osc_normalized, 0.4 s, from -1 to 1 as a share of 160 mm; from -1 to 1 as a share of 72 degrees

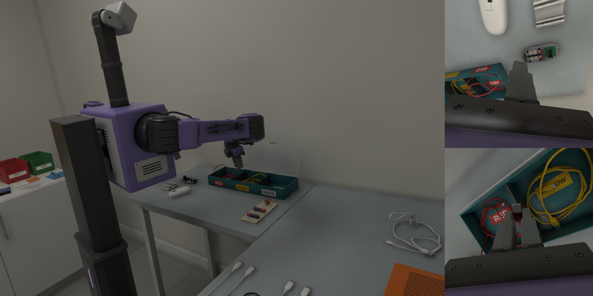R 572 38 100, 32 18 -93, -15 -96 -24, 14. L 376 257 163, 17 -13 -98, 28 96 -8, 0. Base. Camera -336 -1012 573, 60 76 -26, 76 -64 -12

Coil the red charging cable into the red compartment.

[0.069, 0.285, -0.068, -0.172, -0.169, 0.585, 0.99, 0.000, 0.000, 0.000, 0.000, 0.000, 0.000, 1.00, 0.000, 0.000, 0.000]
